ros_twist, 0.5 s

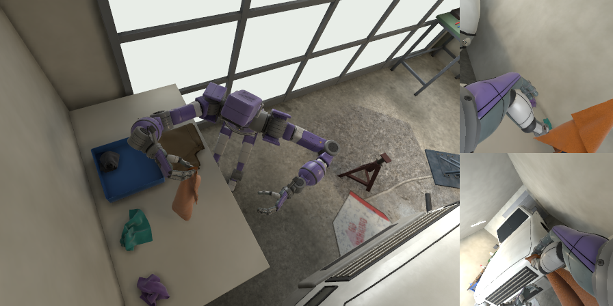R 579 -110 576, -33 92 -21, 94 34 0, 0, tips 15 45 122, 22 60 126, 4 57 125, -13 53 122. L 498 218 290, 25 -96 -8, -97 -25 0, 67, tips 15 -6 124, 21 -88 126, 4 -88 125, -13 -88 122. Base. Camera 955 26 1469, -48 -2 -87, -31 94 15

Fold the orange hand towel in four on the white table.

right_twist: {linear: {x: 0.000, y: 0.000, z: 0.000}, angular: {x: 0.00, y: 0.00, z: 0.00}}
right_gripper: {position: 0.000}
right_thumb: {thumb_x: 0.000, thumb_y: 0.000, thumb_z: 0.000}
right_index: {index_x: 0.000, index_y: 0.000, index_z: 0.000}
right_middle: {middle_x: 0.000, middle_y: 0.000, middle_z: 0.000}
right_ring: {ring_x: 0.000, ring_y: 0.000, ring_z: 0.000}
left_twist: {linear: {x: 0.000, y: 0.000, z: 0.000}, angular: {x: 0.00, y: 0.00, z: 0.00}}
left_gripper: {position: 0.067}
left_thumb: {thumb_x: 0.000, thumb_y: 0.000, thumb_z: 0.000}
left_index: {index_x: 0.000, index_y: 0.000, index_z: 0.000}
left_middle: {middle_x: 0.000, middle_y: 0.000, middle_z: 0.000}
left_ring: {ring_x: 0.000, ring_y: 0.000, ring_z: 0.000}
cmd_vel: {linear: {x: 0.000, y: 0.000}, angular: {z: 0.000}}
